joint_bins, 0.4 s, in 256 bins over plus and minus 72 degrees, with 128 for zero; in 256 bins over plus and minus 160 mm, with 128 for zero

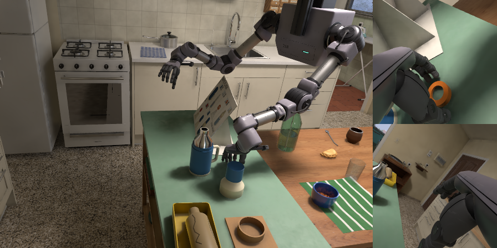R joints 21 29 96 77 -60 -44, 619 -281 1080, 41 40 -82, 58 58 57, 96, tips 15 -13 123, 26 104 125, 5 106 125, -16 106 122, -40 103 103. L joints 40 -2 45 34 -97 -109, 532 164 841, -1 0 -100, 35 94 -1, 61, tips 15 -8 124, 24 -84 125, 5 -85 125, -14 -84 121, -35 -82 111. Torso joints 556. Base. Camera 1342 900 1582, -51 -72 -46, -84 54 8

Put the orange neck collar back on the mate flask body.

128 128 128 128 128 128 255 128 128 128 128 128 128 128 128 128 128 128 128 128 128 128 128 128 127 128 129 127 122 128 123 128 127 134 128 128 136 128 128 133 128 128 131 128 128 128 128 128
